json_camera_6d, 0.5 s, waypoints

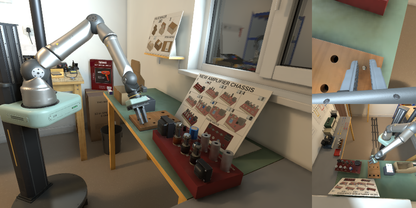R -63 86 873, 32 95 -3, -67 21 -71, 19. Base. Camera 411, 6 -94 -33
{"arm": {"position": [-0.063, 0.086, 0.873], "rotation": [0.666, -0.247, -0.704, -0.674, 0.206, -0.709], "gripper": 0.019}, "base": [0.000, 0.000, 0.000]}

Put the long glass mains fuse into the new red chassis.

{"arm": {"position": [-0.063, 0.087, 0.872], "rotation": [0.662, -0.246, -0.708, -0.679, 0.204, -0.705], "gripper": 0.010}, "base": [0.000, 0.000, 0.000]}
